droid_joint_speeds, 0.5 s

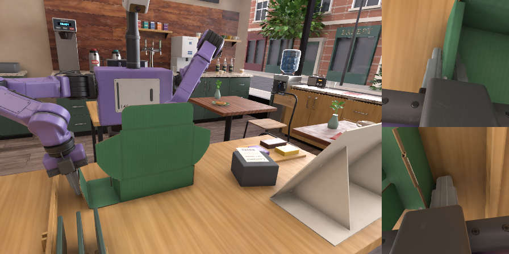R joints 99 62 77 102 -51 -91 63, 503 -256 17, 0 21 -98, 3 -98 -21, 0. L joints 137 7 37 115 -87 -46 120, 518 64 21, 55 2 -84, 5 -100 0, 13. Torso joints 684. Base. Camera 1132 -217 401, -85 41 -31, 42 91 5

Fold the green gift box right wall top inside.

[0.05, 0.02, 0.06, -0.02, 0.23, 0.03, -0.09, 1.00, 0.00, 0.00, 0.00, 0.00, 0.00, 0.00, 0.00, 0.96, 0.000, 0.000, 0.000, -0.002]
